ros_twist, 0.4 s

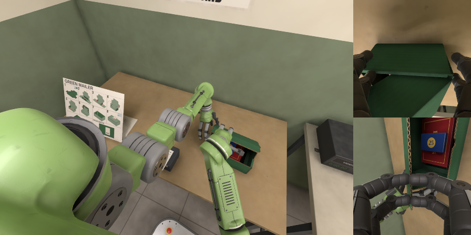R 526 53 225, 73 0 -69, -69 0 -73, 0, tips 18 -9 129, 18 3 127, -18 5 127, -18 -9 130. L 630 137 81, -14 -33 -93, 99 -10 -11, 120, tips 18 68 147, 18 -68 146, -18 -69 146, -18 73 145. Base. Camera 95 39 814, 55 33 -77, 51 -86 0

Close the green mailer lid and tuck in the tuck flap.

right_twist: {linear: {x: -0.008, y: -0.002, z: -0.030}, angular: {x: 0.00, y: -0.15, z: 0.01}}
right_gripper: {position: 0.001}
right_thumb: {thumb_x: 0.000, thumb_y: 0.045, thumb_z: -0.033}
right_index: {index_x: 0.000, index_y: -0.059, index_z: -0.049}
right_middle: {middle_x: 0.000, middle_y: -0.058, middle_z: -0.047}
right_ring: {ring_x: 0.000, ring_y: 0.060, ring_z: -0.052}
left_twist: {linear: {x: -0.001, y: -0.001, z: 0.001}, angular: {x: 0.00, y: 0.00, z: 0.00}}
left_gripper: {position: 0.120}
left_thumb: {thumb_x: 0.000, thumb_y: 0.000, thumb_z: 0.000}
left_index: {index_x: 0.000, index_y: 0.000, index_z: 0.000}
left_middle: {middle_x: 0.000, middle_y: 0.000, middle_z: 0.000}
left_ring: {ring_x: 0.000, ring_y: -0.013, ring_z: 0.003}
cmd_vel: {linear: {x: 0.000, y: 0.000}, angular: {z: 0.000}}
